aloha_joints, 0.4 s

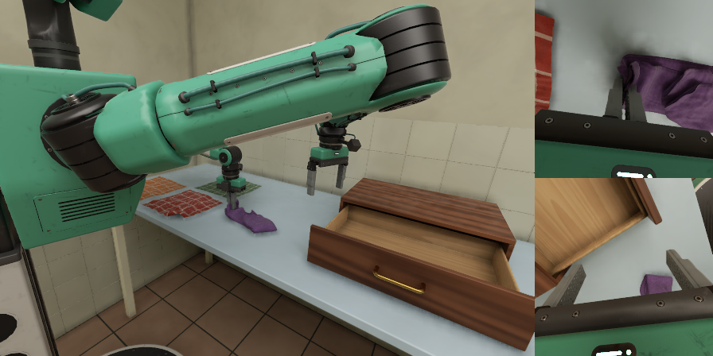R joints 115 45 -120 98 -74 76 -35, 608 -269 217, 0 0 -100, -99 14 0, 110. L joints 75 35 -94 106 74 -80 93, 536 118 38, 2 -3 -100, 36 -93 3, 5. Torso joints 632. Base. Camera 9 -666 462, 64 70 -31, 75 -66 4
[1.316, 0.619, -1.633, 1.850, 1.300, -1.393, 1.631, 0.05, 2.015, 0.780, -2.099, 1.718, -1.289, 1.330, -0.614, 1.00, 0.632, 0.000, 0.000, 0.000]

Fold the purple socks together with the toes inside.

[1.372, 0.597, -1.626, 1.851, 1.359, -1.447, 1.644, 0.03, 2.016, 0.780, -2.099, 1.718, -1.289, 1.330, -0.613, 1.00, 0.632, 0.000, 0.000, 0.000]
